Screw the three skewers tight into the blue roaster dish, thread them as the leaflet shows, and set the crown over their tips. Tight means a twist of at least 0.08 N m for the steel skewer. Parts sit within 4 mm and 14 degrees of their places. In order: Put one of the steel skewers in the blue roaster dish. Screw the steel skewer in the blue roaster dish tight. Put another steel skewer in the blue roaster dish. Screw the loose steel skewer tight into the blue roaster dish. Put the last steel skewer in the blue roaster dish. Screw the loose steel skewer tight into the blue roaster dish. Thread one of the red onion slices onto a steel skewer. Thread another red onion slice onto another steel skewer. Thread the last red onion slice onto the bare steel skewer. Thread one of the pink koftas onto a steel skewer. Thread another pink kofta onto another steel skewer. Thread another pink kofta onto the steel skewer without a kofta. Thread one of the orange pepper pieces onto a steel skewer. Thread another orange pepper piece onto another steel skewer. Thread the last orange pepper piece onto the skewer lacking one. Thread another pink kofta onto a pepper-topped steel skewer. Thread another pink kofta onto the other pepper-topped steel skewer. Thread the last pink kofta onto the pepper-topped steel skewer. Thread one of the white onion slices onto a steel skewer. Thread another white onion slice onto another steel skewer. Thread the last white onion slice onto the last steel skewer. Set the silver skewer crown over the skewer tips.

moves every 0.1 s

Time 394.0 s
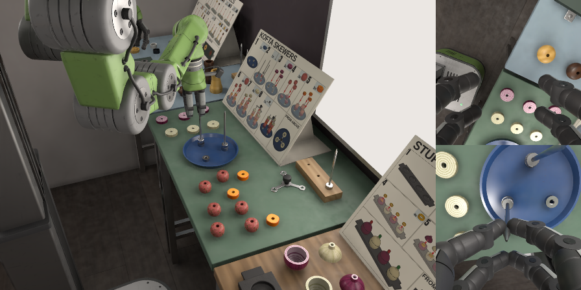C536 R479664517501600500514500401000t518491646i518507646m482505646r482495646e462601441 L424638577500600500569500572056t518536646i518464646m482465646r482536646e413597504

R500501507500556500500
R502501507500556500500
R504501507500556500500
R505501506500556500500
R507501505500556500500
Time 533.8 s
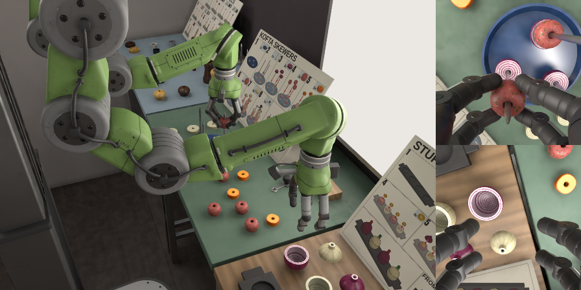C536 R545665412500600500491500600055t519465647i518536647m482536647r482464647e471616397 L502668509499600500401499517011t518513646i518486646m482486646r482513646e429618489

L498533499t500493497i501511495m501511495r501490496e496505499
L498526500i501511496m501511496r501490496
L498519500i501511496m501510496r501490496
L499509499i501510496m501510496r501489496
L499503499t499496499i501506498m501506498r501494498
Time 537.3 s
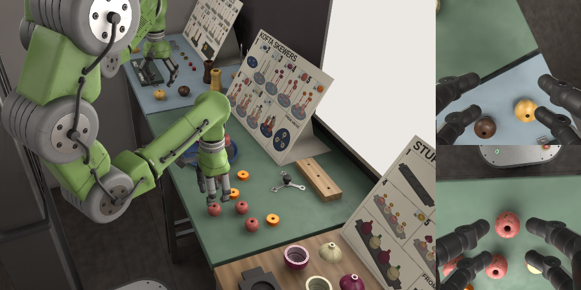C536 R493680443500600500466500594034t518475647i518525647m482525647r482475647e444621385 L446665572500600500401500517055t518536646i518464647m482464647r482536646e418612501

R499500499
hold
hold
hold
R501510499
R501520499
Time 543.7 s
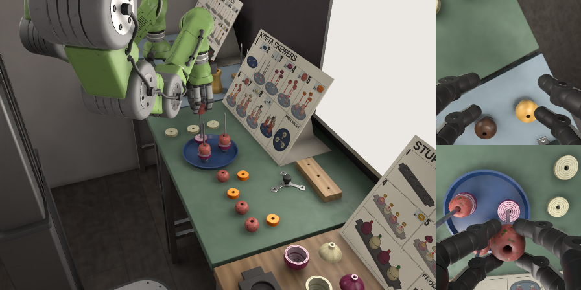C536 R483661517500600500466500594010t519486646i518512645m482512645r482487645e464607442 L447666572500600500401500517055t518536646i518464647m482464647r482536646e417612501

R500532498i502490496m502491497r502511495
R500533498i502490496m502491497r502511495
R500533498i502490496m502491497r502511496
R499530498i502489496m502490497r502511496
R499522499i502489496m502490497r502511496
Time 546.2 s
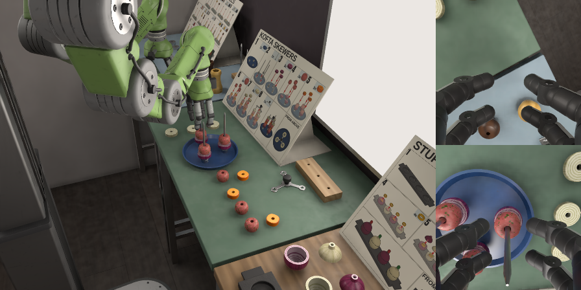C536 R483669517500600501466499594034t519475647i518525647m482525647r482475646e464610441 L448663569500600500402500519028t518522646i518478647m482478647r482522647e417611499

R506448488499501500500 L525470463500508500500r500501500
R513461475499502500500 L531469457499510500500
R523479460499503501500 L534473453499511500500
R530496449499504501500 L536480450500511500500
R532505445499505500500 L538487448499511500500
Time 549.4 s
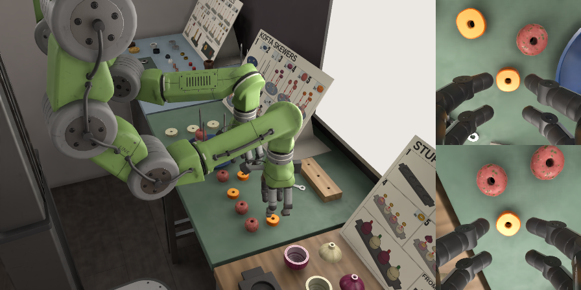C536 R532682435500600500491500600034t519475647i518525647m482525647r482475646e464622400 L515682479500600500442500582029t518522646i518477647m482477647r482523647e437617482

L499520501
L499522500500501500500
L500519500
L499516500
L498513500
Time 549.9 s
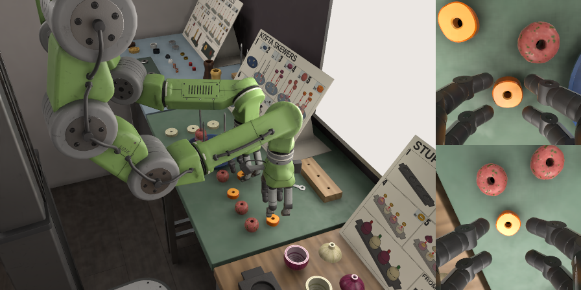C536 R532682435500600500491500600034t519475647i518525647m482525647r482475646e464622400 L515692479500600500443500582029t518522646i518477647m482477647r482523647e438619482

L499507500
hold
hold
hold
Lt500495500i500505500m500505500r500494500
Lt500490500i500511500m500511500r500489500
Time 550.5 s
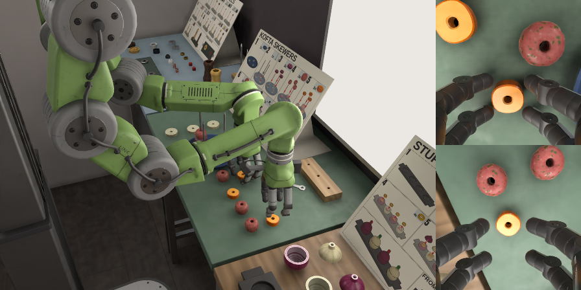C536 R532682435500600500491500600034t519475647i518525647m482525647r482475646e464622400 L515694480500600500443500582028t518522646i518478646m482478647r482522647e438620482

Lt500491500i500509500m500509500r500491500
Lt500497499i500506498m500506498r500494498
Lt500494497i500510496m500510496r500490496
Lt500492497i500512495m500513495r500488495
Lt500492497i500510496m500510496
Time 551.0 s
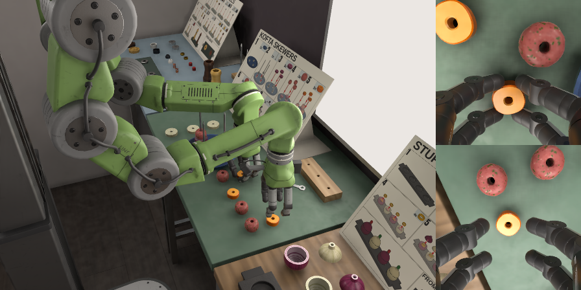C536 R532682435500600500491500600034t519475647i518525647m482525647r482475646e464622400 L515694480500600500443500582008t519513645i518489645m482488645r482511645e438620482

Li500508497r500492497
Lm500508497
hold
hold
L499486501
L498471503500499500500
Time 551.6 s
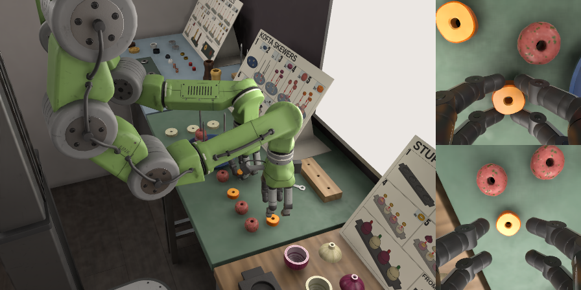C536 R532682435500600500491500600034t519475647i518525647m482525647r482475646e464622400 L515691480500600500443500582008t519513645i518489645m482489645r482510645e438619482

L495459509500497500500
L491454516500495501500
L489449525500493501500
L487448531500491501500
L485448534500489501500
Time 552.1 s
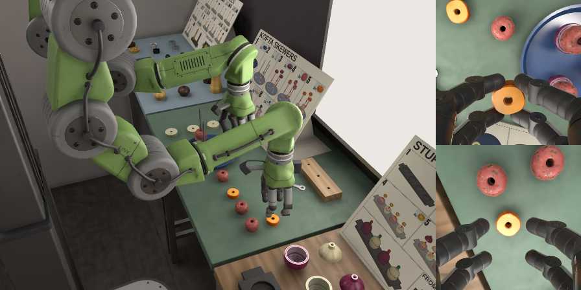C536 R532682435500600500491500600034t519475647i518525647m482525647r482475646e464622400 L510668489501600500435501576008t519513645i518489645m482489645r482510645e434615485

L484451535501488501500
L483461538501490501500
L483474538500493501500
L486492529500495501500
L491506517501497501500
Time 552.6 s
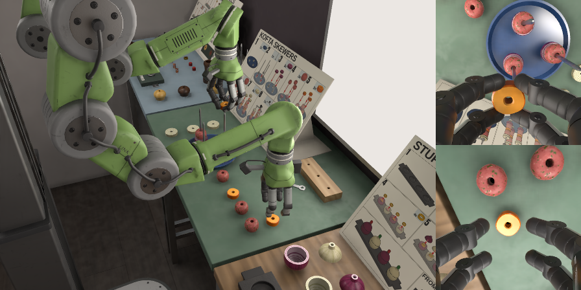C536 R532682435500600500491500600034t519475647i518525647m482525647r482475646e464622400 L502653508500600499423501564008t519513645i518489645m482489645r482510645e430609489

L496508508
Lt499493497i500507498
hold
hold
hold
hold
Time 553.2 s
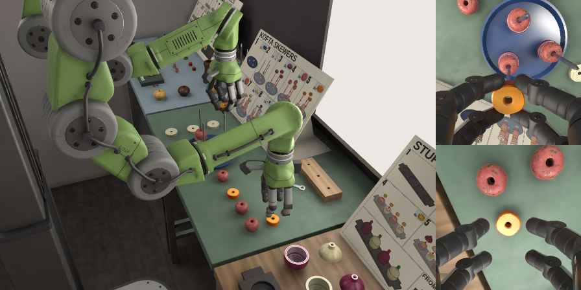C536 R532682435500600500491500600034t519475647i518525647m482525647r482475646e464622400 L502654509500600500423500564008t519513645i518489645m482489645r482510645e430610489

L498499500
hold
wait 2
R499510500t499502499i500498499m500498499r500501500 L499505499
R499520500t499506499i500493498m500492498r500506499 L499510499
R499523499t500502500i500498500m500498500r500502500 L499513499499500500500
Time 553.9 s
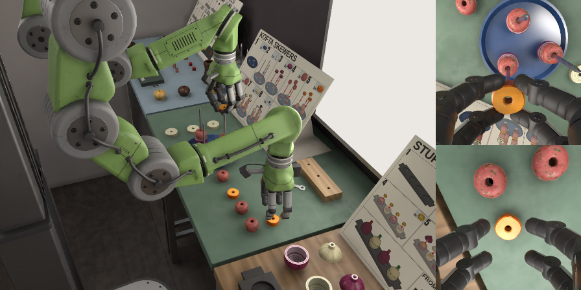C536 R532686435500600500491500600030t518477646i518523646m482523646r482476646e464623400 L501656509500600500423500564008t519513645i518489645m482489645r482510645e429611489

R499520499t500502500i500497500m500497500r500503500 L500514500
R499516500t500499501i500502501m500502501r500500501 L499520500
R499513500t500499500 L499526500
R499508500 L499531500
L498532499
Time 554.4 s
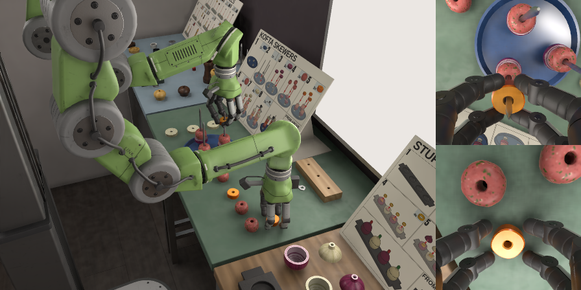C536 R532694435500600500491500600029t518477647i518522647m482522646r482478647e464624400 L502668509499600499423500564008t519512645i518489645m482488645r482510645e429616489

L499527499
Rm500501500 L499520500
Rr500499500 L499510500
hold
hold
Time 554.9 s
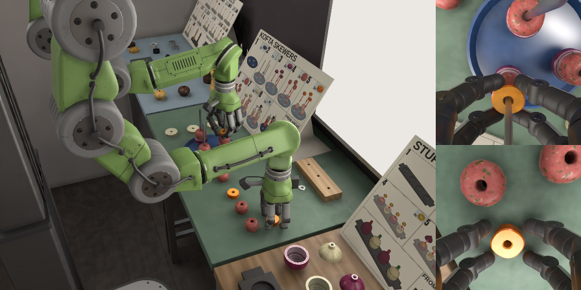C536 R532694435500600500491500600029t518477647i518522646m482522646r482478646e464624400 L502677509500600499423500564008t518512645i518489645m482488645r482510645e428619488

Rt500503500i500498500m500498500r500503500
R499500499t500508500i500492500m500492500r500508500
R498500499t500512500i500488500m500489500r500512500
Rt500503499i500494499m500495499r500505499
Rt500507497i500489496m500489496r500511496 Li501508497m501508497r501492496
Rt500508497i500487495m500487495r500513495
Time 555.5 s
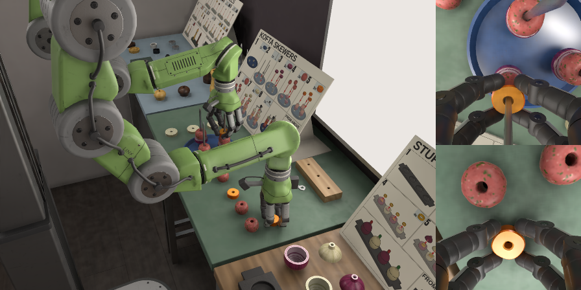C536 R532694435500600500491500600011t518486646i518514646m482513645r482486646e464624400 L502677509500600499423500564008t518512645i518489645m482488645r482510645e428619488

hold
Rt500506498m500491497
hold
hold
hold
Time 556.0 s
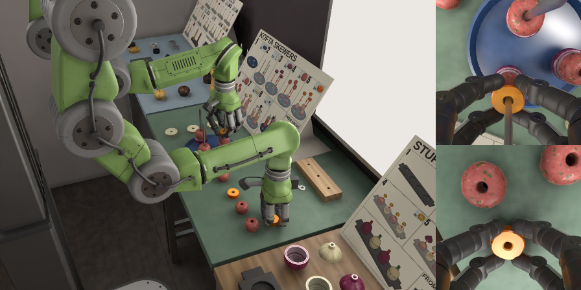C536 R532694435500600500491500600006t519489645i518511645m482510645r482488646e464624400 L502677509500600499423500564008t518512645i518489645m482488645r482509644e428619488

Ri500490496r500511495
hold
hold
R499486500 L499500499t500496499i500504499m500504499r500496499
R497472504 L499498499t500501500i500501500m500501500r500499500
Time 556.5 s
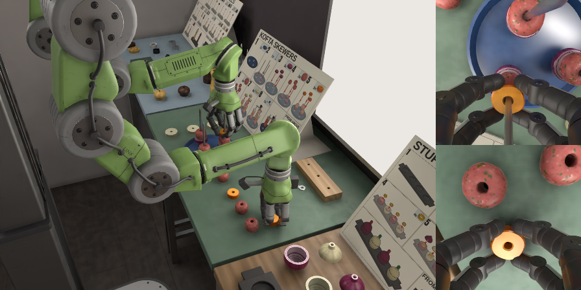C536 R532692435500600500491500600005t519490645i518511645m482509645r482489645e463624400 L502677509500600500423500564008t519513645i518489645m482488645r482510644e428619488

R490465515m500493497r500509496 L499484500i500499500m500499500r500501500
R482465527500500500500i500491496 L499468500t500502500i500498500m500498500r500501500
R476467538 L498453500t500502500i500497500m500498500r500502500
R472469545 L495447504t500503500i500497500m500497500r500503500
R470471548 L486455519t500509500i500489500m500490500r500511500
